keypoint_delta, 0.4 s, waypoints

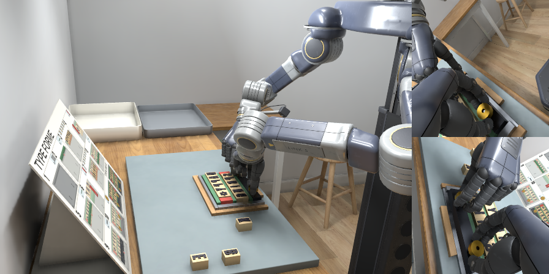R 111 456 969, -3 100 -6, -44 -7 -90, 21, tips 14 28 124, 24 64 126, 6 64 125, -10 40 66, -22 39 60. L 135 456 871, 1 100 7, -11 7 -99, 21, tips 15 -28 124, 24 -65 126, 6 -63 126, -10 -40 66, -21 -39 60. Base. Camera 518, 1 35 94, 100 -3 0

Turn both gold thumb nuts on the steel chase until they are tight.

R503500497492499482497502526t503527490i498486495m499488494r500500495l501500496 L497500503499499517508502474t502473490i498515494m499512494r500500495l500500497 B500500500
